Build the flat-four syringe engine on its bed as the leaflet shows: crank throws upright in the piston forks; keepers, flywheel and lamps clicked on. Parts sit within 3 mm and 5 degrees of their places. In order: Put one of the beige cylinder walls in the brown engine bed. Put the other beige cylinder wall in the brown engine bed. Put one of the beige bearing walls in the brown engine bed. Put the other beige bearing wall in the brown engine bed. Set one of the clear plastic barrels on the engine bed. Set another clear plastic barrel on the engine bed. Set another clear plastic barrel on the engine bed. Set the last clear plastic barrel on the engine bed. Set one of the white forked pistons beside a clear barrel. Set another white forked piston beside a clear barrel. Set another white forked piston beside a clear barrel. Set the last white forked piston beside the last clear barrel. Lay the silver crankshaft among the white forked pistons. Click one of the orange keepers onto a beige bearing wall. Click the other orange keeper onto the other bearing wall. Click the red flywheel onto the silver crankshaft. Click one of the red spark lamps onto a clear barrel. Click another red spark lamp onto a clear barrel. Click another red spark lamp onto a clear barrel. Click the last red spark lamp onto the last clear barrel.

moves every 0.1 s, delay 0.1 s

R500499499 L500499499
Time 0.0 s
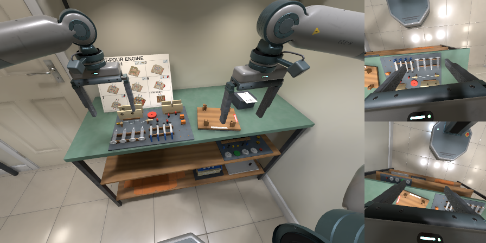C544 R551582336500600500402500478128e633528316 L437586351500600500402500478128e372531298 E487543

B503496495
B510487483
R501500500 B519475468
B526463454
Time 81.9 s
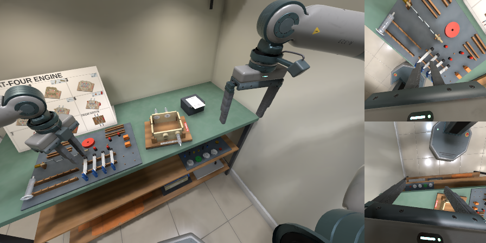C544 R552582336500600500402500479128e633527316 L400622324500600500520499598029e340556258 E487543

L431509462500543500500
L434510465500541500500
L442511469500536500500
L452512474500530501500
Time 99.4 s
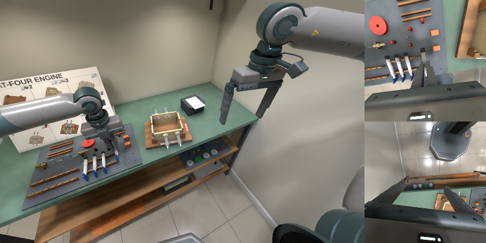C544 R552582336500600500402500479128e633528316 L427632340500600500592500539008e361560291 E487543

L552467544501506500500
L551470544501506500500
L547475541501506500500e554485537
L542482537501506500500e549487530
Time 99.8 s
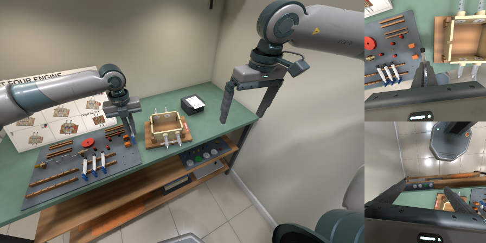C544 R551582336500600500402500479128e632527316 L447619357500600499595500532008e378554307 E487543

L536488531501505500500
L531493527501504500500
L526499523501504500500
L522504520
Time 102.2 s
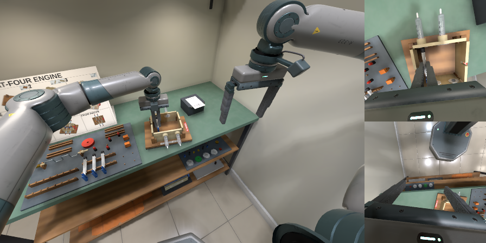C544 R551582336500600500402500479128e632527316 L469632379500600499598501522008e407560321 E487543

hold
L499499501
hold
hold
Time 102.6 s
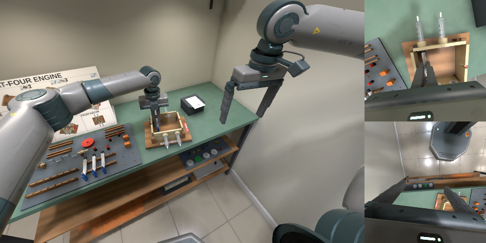C544 R551582336500600500402500479128e632527316 L468632381500600499598501522008e408560321 E487543

hold
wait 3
L497499506501501500500
L495500514502501500500
L494500520502500500500
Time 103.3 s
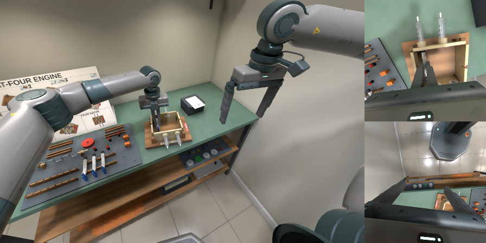C544 R551582336500600500402500479128e632527316 L468632381500600500598501522008e408560321 E487543

L494500520503500500500
L496500513
L497499506
hold
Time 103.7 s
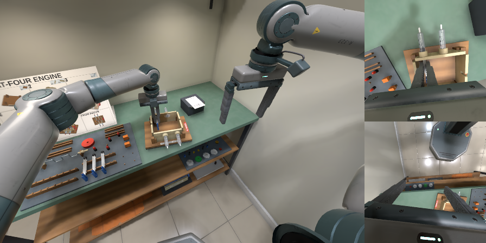C544 R551582336500600500402500479128e632527316 L467632388500600502598500521008e411561322 E487543

hold
hold
hold
L500499498500500500511
hold
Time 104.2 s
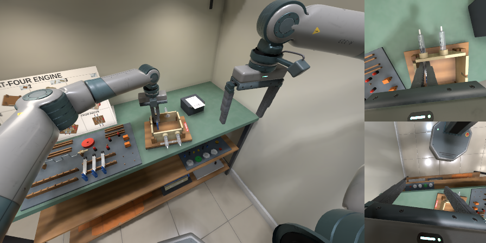C544 R551582336500600500402500479128e632527316 L466632389499600503598500521008e411561322 E487543

hold
L499499499
L499497499
L499488499
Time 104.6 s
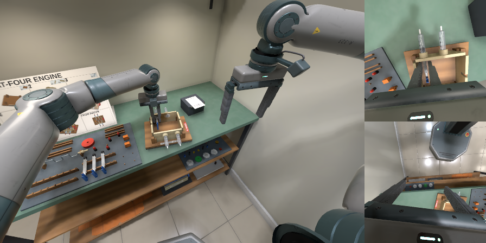C544 R551582336500600500402500479128e632527316 L467632388499600503598500521019e411561322 E487543

L499477499
L498469497
L496469494500499500500
L492472491
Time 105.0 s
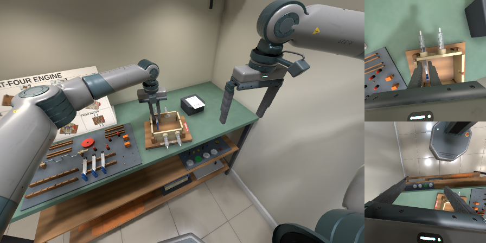C544 R551582336500600500402500479128e632527316 L466626388499600503598500521019e410557322 E487543

L488476487500498500500e487485496
L484481482
L479484477499498500500
L475489472499497499500
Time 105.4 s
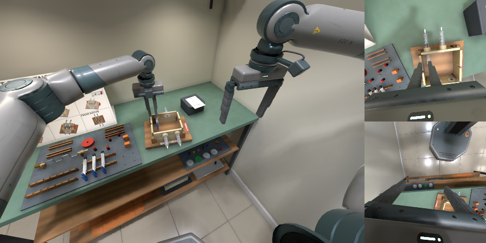C544 R551581336500600500402500479128e632527316 L463617385499600503597500523019e405552320 E487543

L471493467499496499504
L466499462499496500500
L461504456499495500500
L455510451499495500500e449506469
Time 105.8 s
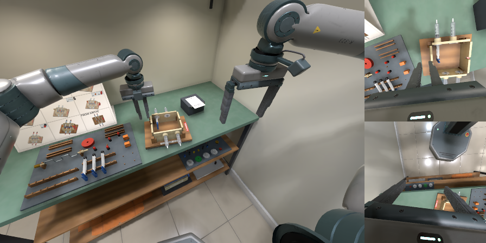C544 R551581336500600500402500479128e632527316 L453615374500600503596500527023e391551314 E487543

L451514446498494499500e445508462
L449519443498494499500e445510457
L449522442498494499500
L451524445498494500500
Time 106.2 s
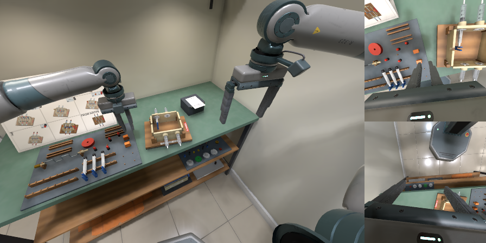C544 R551581336500600500402500479128e633527316 L437619357500600502594499533023e371553301 E487543

L454524449498495500500
L460522455498496500500
L466519462499496500500
L475515471499497500500
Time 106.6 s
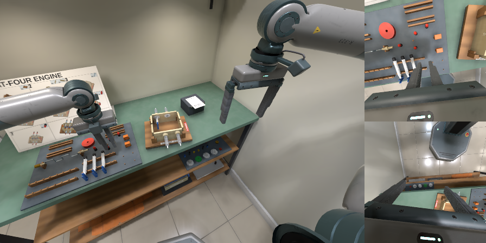C544 R552581336500600500402500479128e633527316 L421627340500600501592500539023e355558285 E487543

L482511479
L490505488499499500500
L496502494
hold
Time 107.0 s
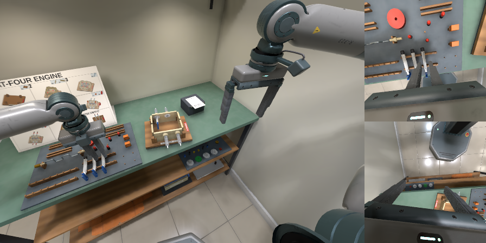C544 R552581336500600500402500479128e633527316 L413632331500600500591500542023e349561276 E487543

hold
L500499499
L500500499
L500508499
L500516499e501507501
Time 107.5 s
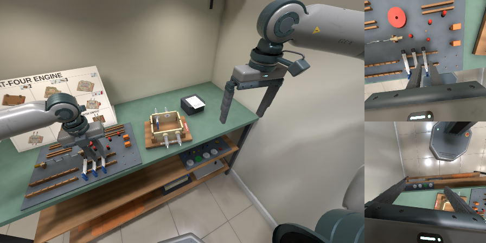C544 R552581336500600500402500479128e633527316 L413632331500600500591500542023e349561275 E487543

L500520499e502508502
L500518500e502508502
L500513499e501506501
L500508499
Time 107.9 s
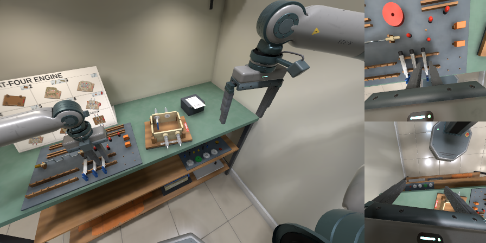C544 R551582336500600500402500478128e633527316 L413639331500600500591500542023e349564276 E487543

hold
hold
hold
L500499499500500500477
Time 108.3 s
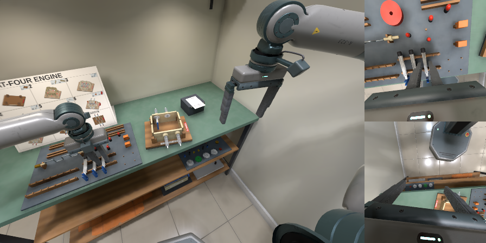C544 R552582336500600500402500479128e633527316 L413641331500600500591500542023e349564276 E487543

hold
hold
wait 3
L500489499
L501481500
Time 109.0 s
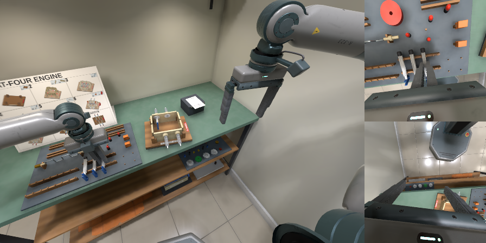C544 R551582336500600500402500479128e633527316 L413641331500600500591500542008e349564276 E487543

L507478504
L515482509500501500500
L529482519500503500500
L540478528500504500500
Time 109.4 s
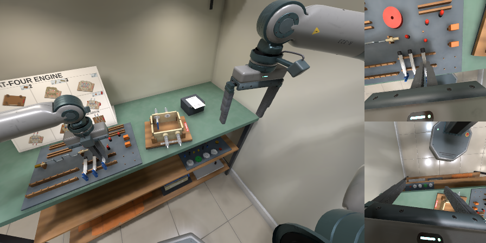C544 R552582336500600500402500479128e633527316 L416634333500600500591500541008e351562278 E487543

L551475535500504500500
L557473539500505500500e547485554
L559473541501505500500
L560473542501506500500
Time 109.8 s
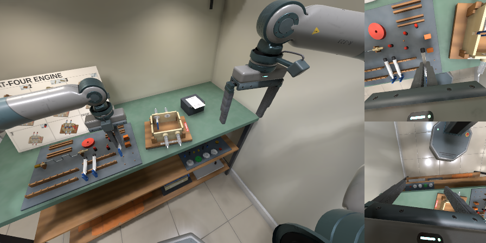C544 R552582336500600500402500479128e633527316 L434626345500600499593500536008e363558293 E487543

L561475541501505500500
L561477541501505500500
L560480541501505500500e562488537
L557484539501505500500e562489532
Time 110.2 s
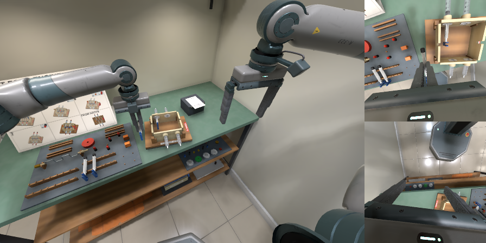C544 R551582336500600500402500479128e632527316 L456617360500600499595501530008e383553310 E487543

L550489535501505500500
L544494531501504499500
L536499526502504499500
L531505522
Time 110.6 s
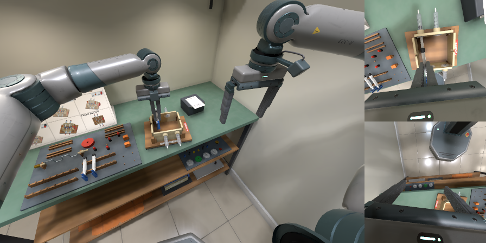C544 R551582336500600500402500479128e632527316 L473614373500600498597501525008e404550320 E487543

L524511517501502500500
L519515514501502500500
L512518509
L506518504
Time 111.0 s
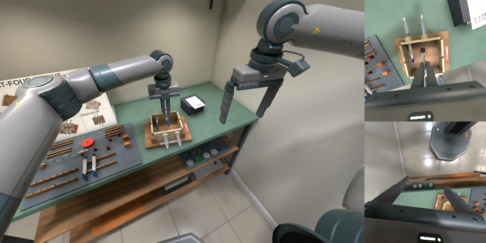C544 R551582336500600500402500479128e632527316 L482618379500600499598500522008e417552324 E487543

L502512501
hold
L500501499
hold
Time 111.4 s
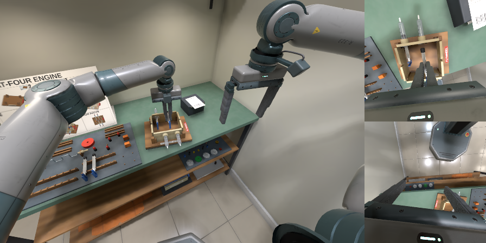C544 R551582336500600500402500479128e632527316 L484622380500600500598500521008e419555324 E487543

hold
L499509499
L499519499e505509502
L499526499
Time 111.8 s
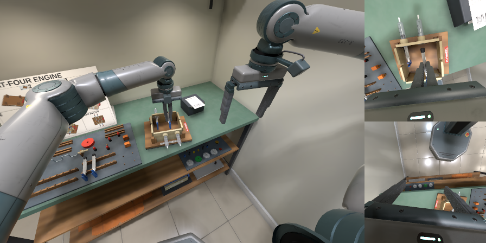C544 R551582336500600500402500479128e632527316 L484624380500600500598500521008e419556324 E487543

L499523500
L498516502
L498507504
L498501506
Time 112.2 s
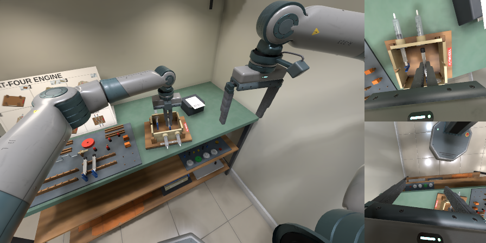C544 R551582336500600500402500479128e632527316 L483632381500600500598500522008e419560324 E487543

L498499506
L498499506
L498498505
L498498503
